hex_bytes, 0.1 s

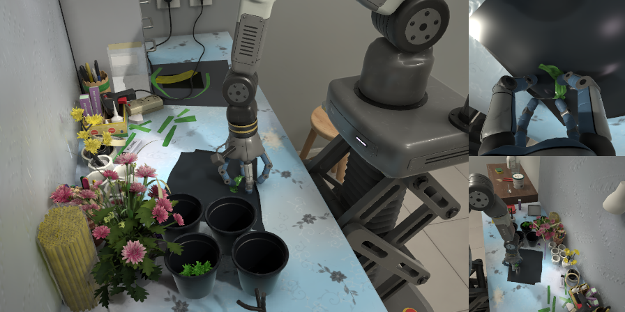R 24 614 710, 6 100 -6, -13 7 99, 45, tips 0 -29 123, 29 0 122, 0 29 122, -30 0 123. Camera 628, 0 61 79, 100 0 0

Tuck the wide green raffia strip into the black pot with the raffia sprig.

806809800800800800B328008108007F08007FF8007F27FF80F800800
